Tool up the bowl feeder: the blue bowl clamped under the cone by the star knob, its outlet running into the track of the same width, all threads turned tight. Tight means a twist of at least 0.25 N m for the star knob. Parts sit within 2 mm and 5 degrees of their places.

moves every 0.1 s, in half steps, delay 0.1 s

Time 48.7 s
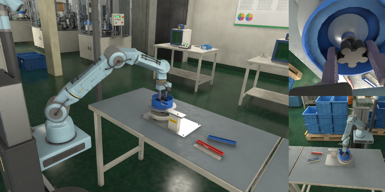C522 R533631555501600499580499561041e467558513

R497500503500520500500
R496500507500548500500
R495500513500574500500
R496502516500590500500
R498502518500600500500
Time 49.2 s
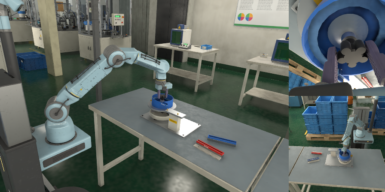C522 R532631556501600499595499531041e465557515

R501502519500606500500e495508528
R504502517500608500500
R508502516500608500500
R511502515500608500500
R511502513500608500500
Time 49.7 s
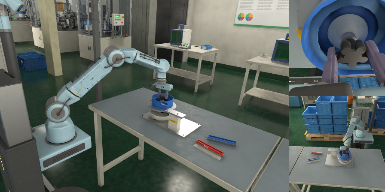C522 R534631561501600499578499437041e464560524

R514502510500608500500
R515502506500610500500
R516502502500610500500
R515502499500610500500
R513502497500608500500
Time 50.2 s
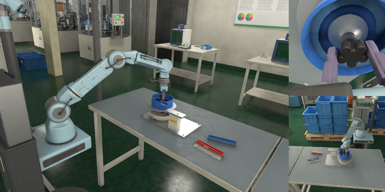C522 R539631563500600499486499401041e465565532

R512502495500608500500
R511502490500610500500
R507502489500610498500
R505502489500610498500
R501502488502610499500
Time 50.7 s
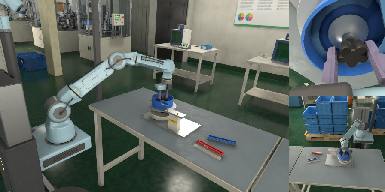C522 R542631559500600499408500461041e465569536

R497502487502608499500
R495502488500610498500
R490502489500610498500
R488502491500606498500
R489502495500596498500
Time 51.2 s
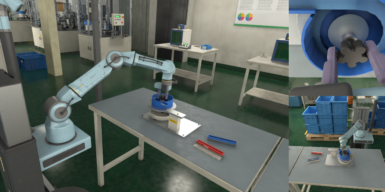C522 R541631554500600500420500559041e462569541

R490502498500580498500
R494502500500552500500
R499502504500522500500
hold
hold
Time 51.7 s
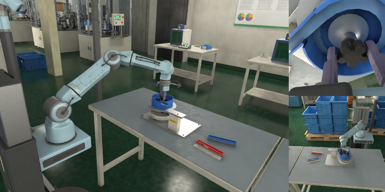C522 R539631552500600500467500594040e458569546

R503502505500500500516
hold
hold
hold
R500502502500494500500
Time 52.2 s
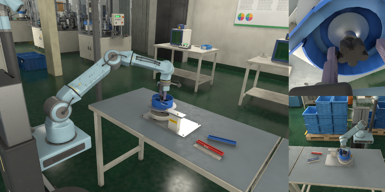C522 R539631552500600500468500595057e459569546

R506502501500470500500
R512502501500444500500
R519502507500416500500
R519500513500396500500
R516500518500388500500
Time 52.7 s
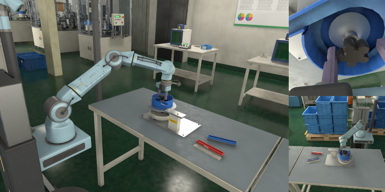C522 R541631553500600500434500576057e461569543

R511500523500390500500
R504500526500390500500
R500500525500392502500
R494500523498390500500
R488502522500390500500
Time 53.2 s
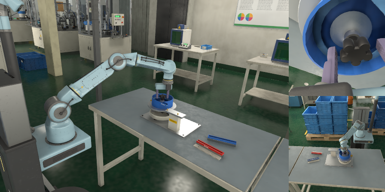C522 R544631559500600500402500480057e466571537

R483500520500390500500
R482498516500392500500
R478498513500392500500
R475500508500390502500
R475500502498388500500
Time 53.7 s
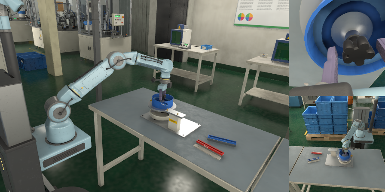C522 R539631564501600500468500405057e465567534

R476500496500392500500
R475498492500390500500
R479500486500390500500
R482500483500392500500
R486500480500392500500
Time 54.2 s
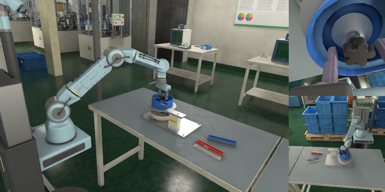C522 R533631563501600499567499426057e463560526

R489500477500394500500
R494498474500394500500
R502498476500396500500
R506500477500400500500
R510502486500420500500
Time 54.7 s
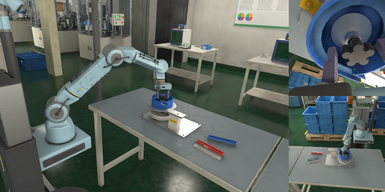C522 R531631557501600500598499519057e464557516

R512500493500442500460
R509500498500470500460
R502500499500490500460
R500500500500498500460
R500500500500500500490
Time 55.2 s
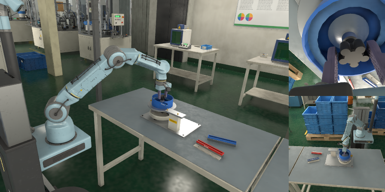C522 R533631555501600500580499560042e467558513

R498500500500502500490
R498500500500504500490
R497500503500522500500
R494500509500550500500
R495500513500576500500
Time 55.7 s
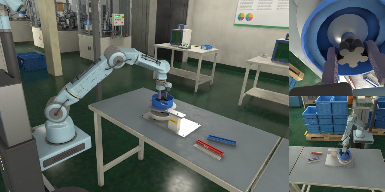C522 R533631555501600500583499555041e466558513

R494500517500594500500e492500523
R497500520500602500500
R499502520500608500500
R503502519500608500500
R506502518500608500500
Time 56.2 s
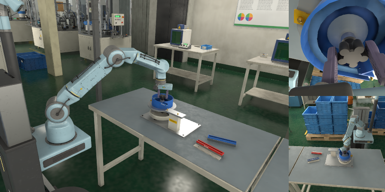C522 R532631559501600499596499472041e464559520

R511502515500608500500
R511502513500608500500
R514502512500610500500
R515502508500610500500
R516502504500610500500
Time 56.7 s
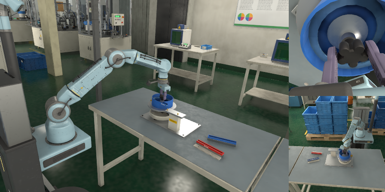C522 R536631562500600499526499404041e464563529

R514502501500610498500
R513502497500610498500
R512502495502608500500
R510502494502600500500
R508502494502588500500
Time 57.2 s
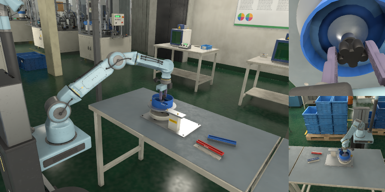C522 R541631561500600499431499428041e465568535

R503502495502576499500
R503502497500564498500
R500502498500558498500
R500502498500552498500
R500502498500548498500
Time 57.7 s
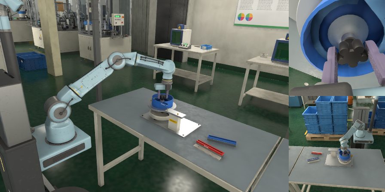C522 R542631558500600499401500488041e465570538

R500502498500548498500
R499502498500548498500
R498502500500548498500
R498502500500548498500
R498502500500548498500
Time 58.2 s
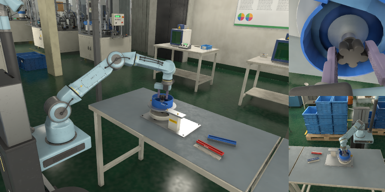C522 R542631555500600499405500532041e464570540

R498502500500544498500
R498502500500536498500
R498502500500524498500
hold
hold
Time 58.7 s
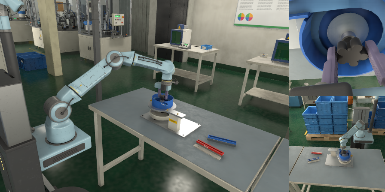C522 R541631554501600499421501562041e462569542

R496502499500520500500
R495502497500540500500
R493500494500548500500
R495500495500546500500
R497500495500528500500
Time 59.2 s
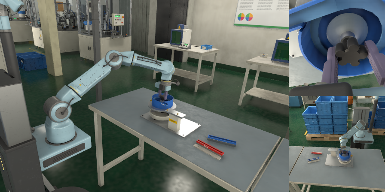C522 R540631554500600500438500579040e460569544

R499500498
R499500498500504500500
hold
R499500498500502500517
hold
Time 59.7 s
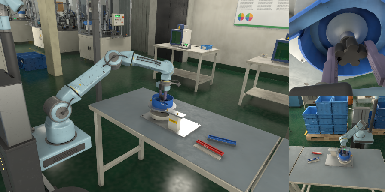C522 R540631554500600500448500585039e460569545

hold
hold
R502500500
R503500495
R506498491
